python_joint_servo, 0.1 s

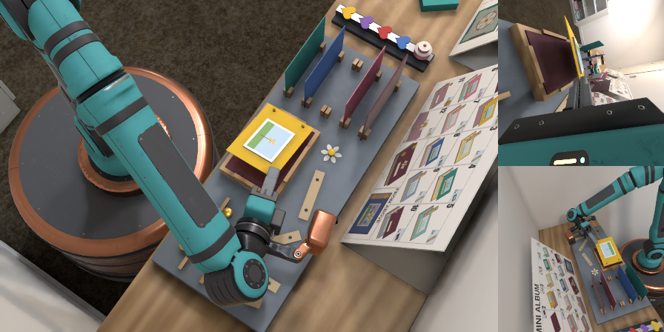R joints 43 3 117 55 109 -38, 508 -185 120, 12 95 -30, 13 28 95, 0. Base. Camera 584 -568 1140, -11 36 -93, 98 17 -5
arm.servo_j([0.755, 0.060, 2.047, 0.955, 1.908, -0.655])
arm.gripper.move(0.000)
base.move(0.000, 0.000, 0.000)

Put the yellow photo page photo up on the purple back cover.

arm.servo_j([0.755, 0.065, 2.055, 0.951, 1.900, -0.666])
